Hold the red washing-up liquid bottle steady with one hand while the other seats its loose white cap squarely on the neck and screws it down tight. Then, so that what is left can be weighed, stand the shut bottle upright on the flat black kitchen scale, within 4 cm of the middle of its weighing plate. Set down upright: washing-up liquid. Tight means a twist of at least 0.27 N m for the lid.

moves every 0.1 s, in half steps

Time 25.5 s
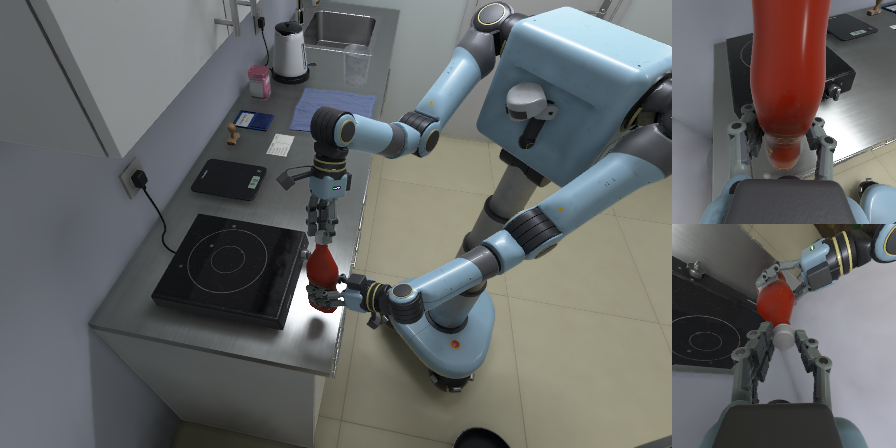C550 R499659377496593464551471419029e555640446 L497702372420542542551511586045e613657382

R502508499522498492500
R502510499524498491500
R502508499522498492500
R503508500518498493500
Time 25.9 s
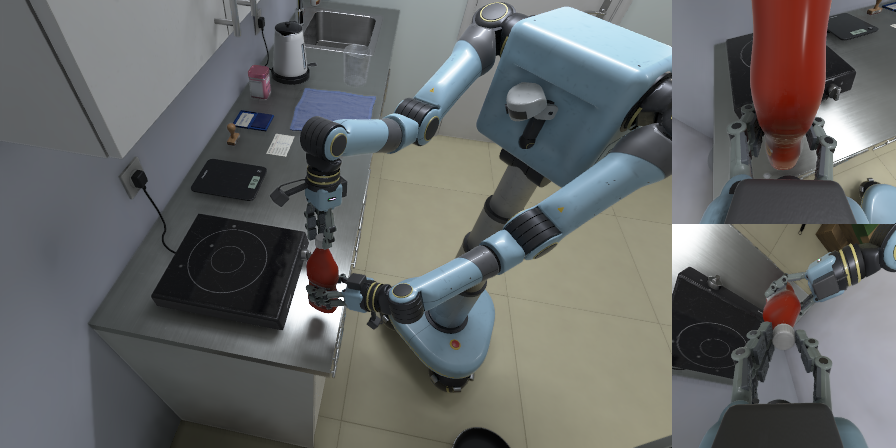C550 R498661377503598480550482416029e551628442 L497702372420542542551512585045e613657382

hold
R503502503504500499500
hold
hold
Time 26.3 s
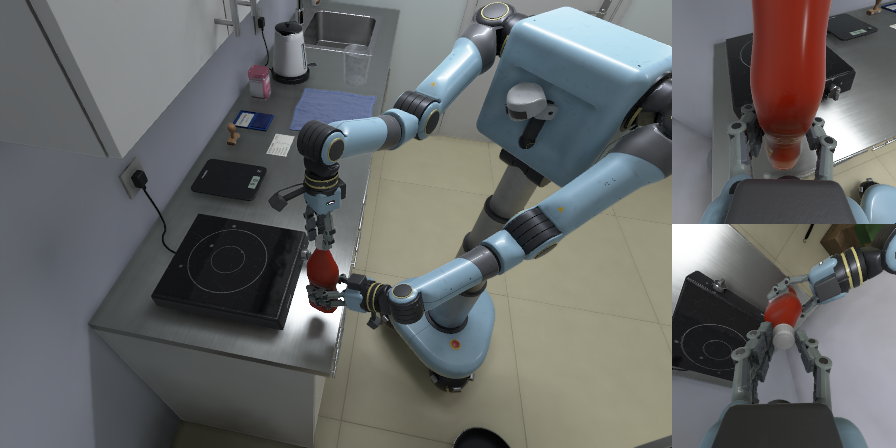C550 R499661377504599484551484415029e550624442 L498702372420542542551511585045e613657382

R503504503502528496500
R503504503504558492500
R503504503504584486500
R504504502505600483500
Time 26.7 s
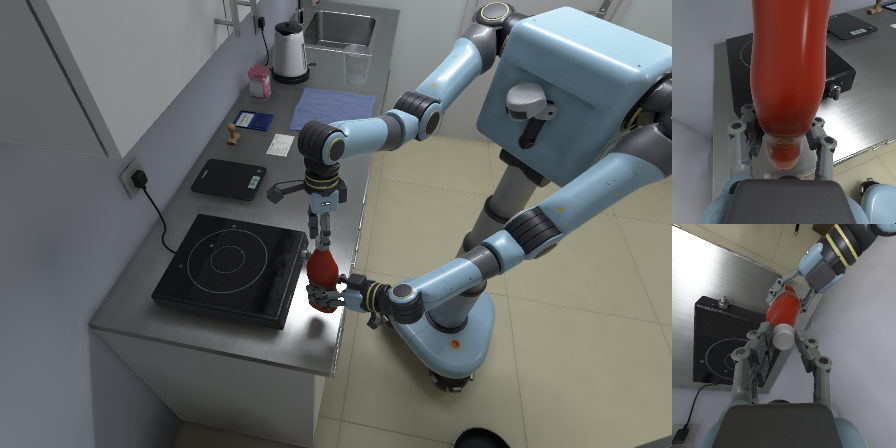C550 R498661377504599483516483403029e550625442 L497702372420542542551512585045e613657382

R504504502505610481500
R504504502505612481500
R503504500505612481500
R503504500504612479500
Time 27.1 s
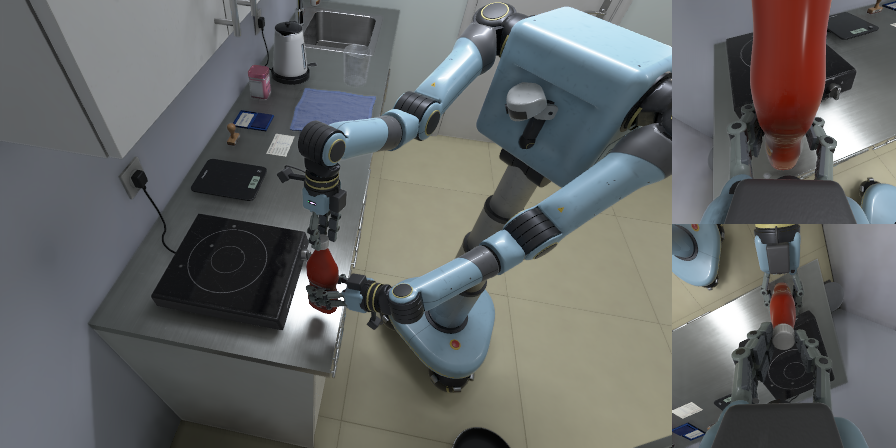C550 R498661377503599485439490422029e550624441 L498702372420542542551512585045e613657382

R503502500502612480500
R504504502502612480500
R504504502502612480500 L501494502
R503504500502612480500
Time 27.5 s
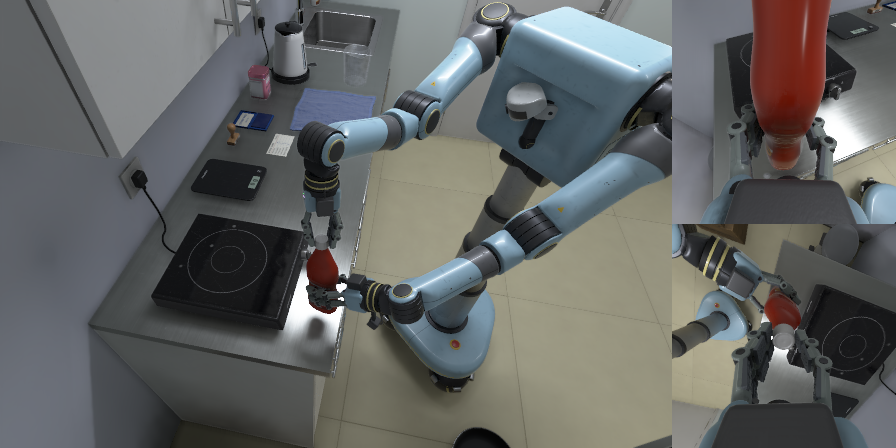C550 R498662377503599485400502491029e550624441 L497702372420542542551512585045e613657382

R503504500502612480500
R503504500502612480500
R503504500502612480500
R503504500501612482500
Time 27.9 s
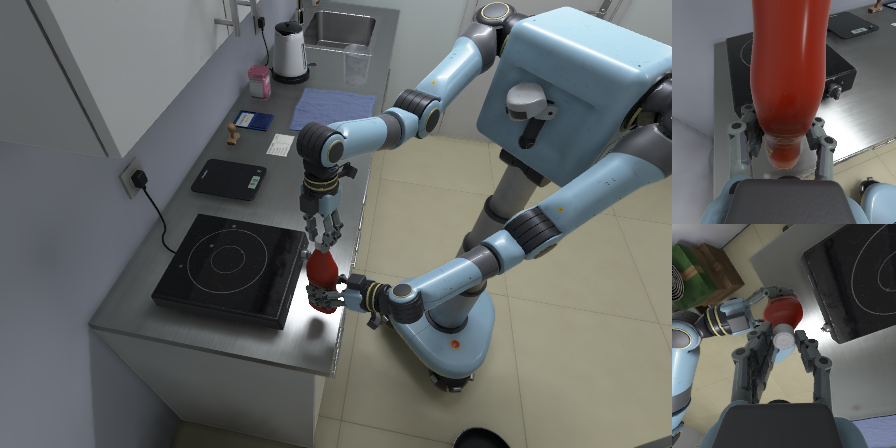C550 R498662377504599486427513567029e550623441 L497702372420543542551512585045e613657382

R503504500501612482500
R503504500501612482500
R503504500501612482500
R503504500501612482500
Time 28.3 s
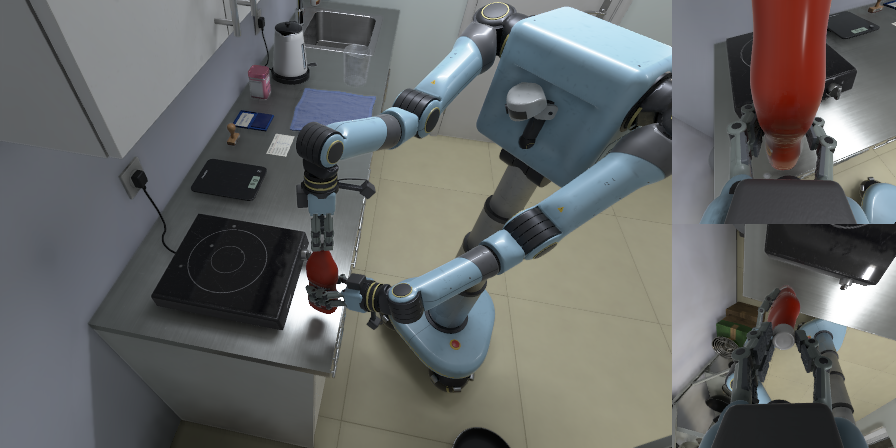C550 R498662377504599486500514599029e550623441 L497702372420543542551512585045e612657382

R503504500500612484500
R503504500500614484500
R503504500500614484500
R502504499500608484500
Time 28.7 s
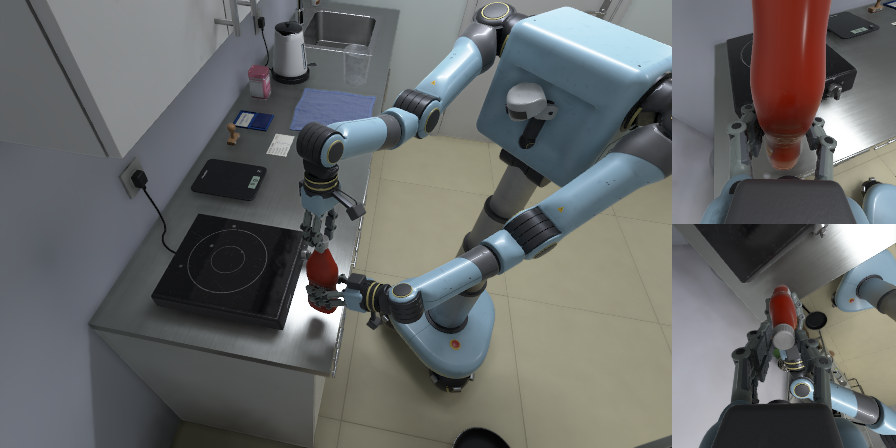C550 R498662377504599486574506567029e550623441 L497702372419542542551513585045e613657382

R502504499500590487500
R500504500499566493500
R501504502499540496500
R504506502500518497500
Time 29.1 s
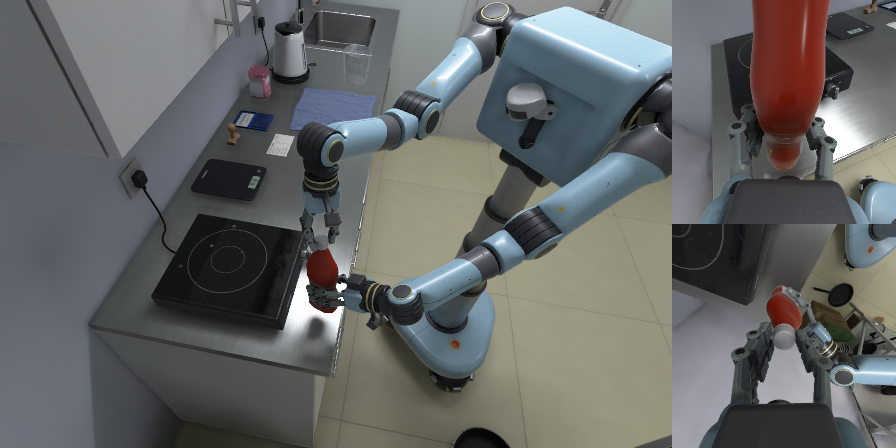C550 R498662377504599485597500526029e550624441 L498702372421542544552512584045e612656381

hold
hold
R501504502500506500540
R501504502500506500540
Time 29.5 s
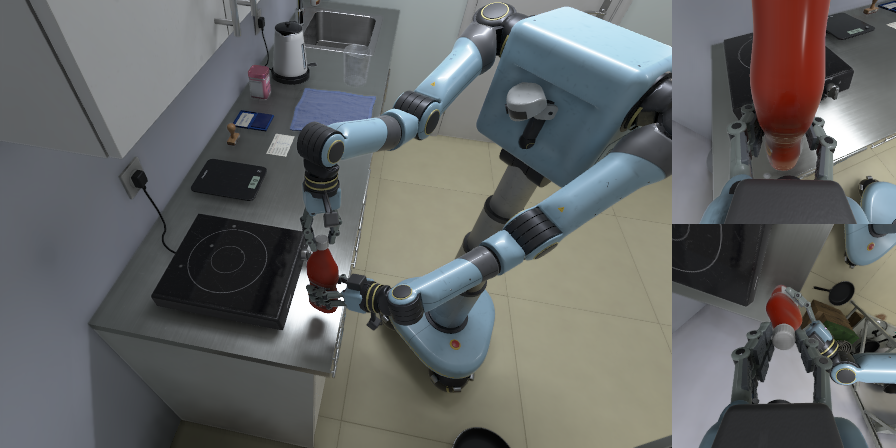C550 R498662377504599485597500524032e550625441 L497701372420542543552512585045e612656381

R504502502500504497540
R503498500499502498540
R501498502500500500535
hold
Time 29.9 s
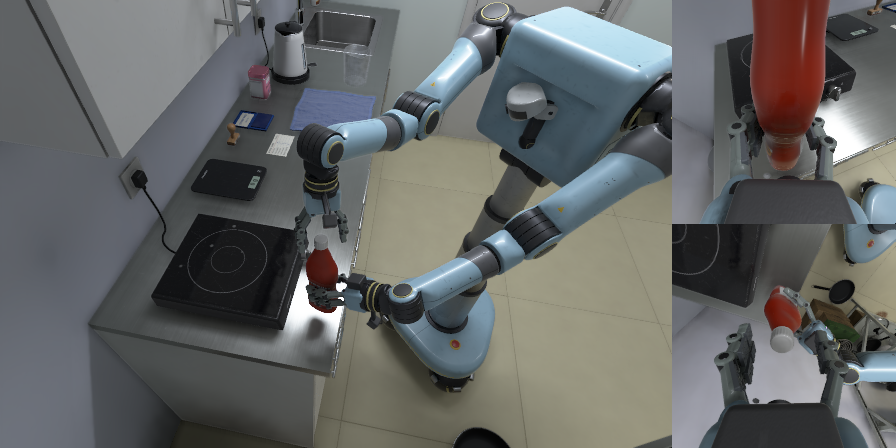C550 R499663377504599485597499523083e550625442 L497701372420542542551512585045e613657382

hold
hold
R501498502498496501500
R501498502498474504500
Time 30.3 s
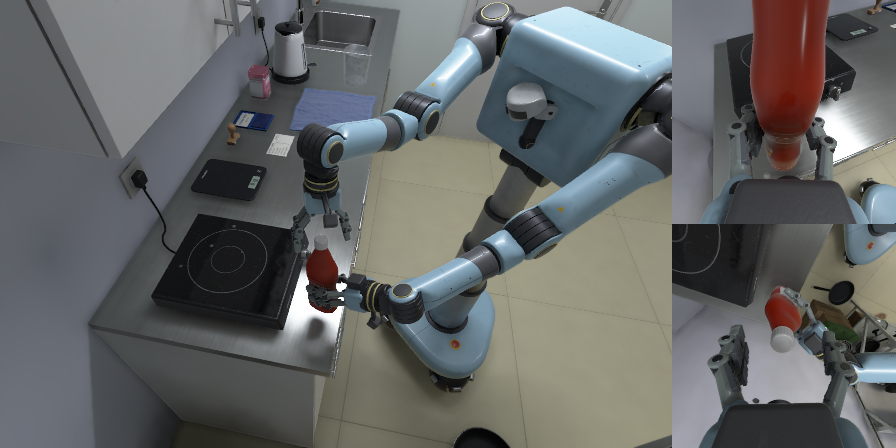C550 R498663377504599484596500526090e550625442 L497701372420542542551511585045e613657382

R501498502499448508500
R501496502499420514500
R503496500497400515500
R503496500495392517500
